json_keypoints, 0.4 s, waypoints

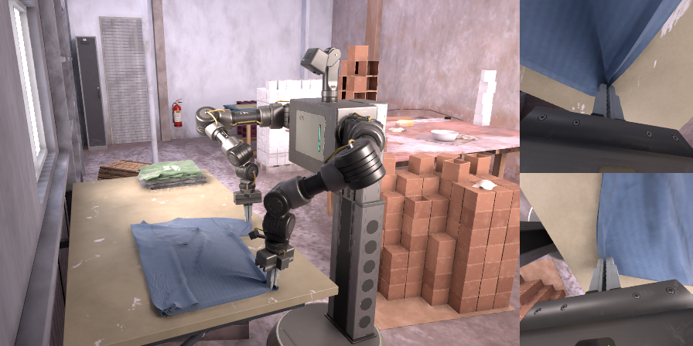R 336 -136 815, 2 8 -100, 99 -14 0, 3. L 457 362 815, 5 -13 -99, -96 -27 -1, 3. Base. Camera 915 1344 1467, -38 -88 -27, -92 39 0
{"right": {"points": [333.9, -145.8, 934.2, 324.3, -134.0, 814.6, 347.1, -137.3, 814.7]}, "left": {"points": [451.2, 378.1, 934.2, 445.9, 359.0, 815.3, 467.7, 365.1, 815.5]}, "base": [0.0, 0.0, 0.000]}

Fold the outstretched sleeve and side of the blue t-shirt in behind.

{"right": {"points": [334.4, -147.7, 954.4, 328.5, -134.6, 834.8, 348.2, -137.6, 835.2]}, "left": {"points": [453.4, 378.8, 940.7, 449.0, 359.9, 821.8, 468.2, 365.4, 822.0]}, "base": [0.1, 0.0, 0.000]}
